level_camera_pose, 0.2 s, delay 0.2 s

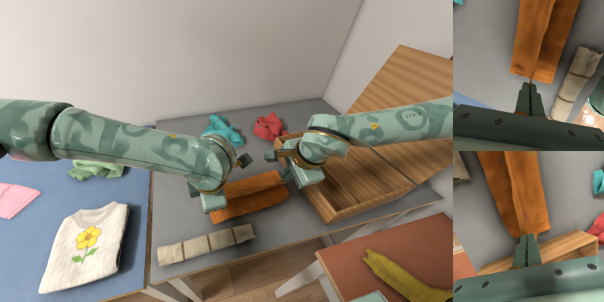R 169 418 304, -8 96 26, -27 -27 92, 1. L -43 417 242, -7 96 26, 27 26 -92, 2. Base. Head -14 46. Camera 503, 0 72 70, 100 0 0
R542605326492596526473473592001 L489604311493596526527526408002 B500500500 E500500

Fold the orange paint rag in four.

R544612320490594534473465590001 L491612305491594533528535410000 E501500
